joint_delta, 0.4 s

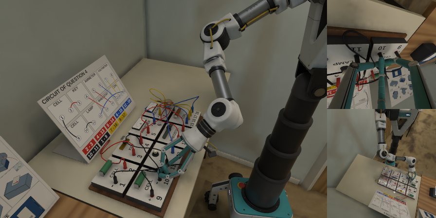R joints 59 -3 -118 87 7 -67 70, 512 270 78, 65 30 -70, 32 73 61, 12, tips 0 -2 198, 12 7 197, 18 -10 178. Torso joints 516. Base. Camera 444 753 711, 9 -79 -60, -99 -12 0

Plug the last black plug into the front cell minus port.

R502500503503510500494488t500503497i490493495m499500500 B500500500
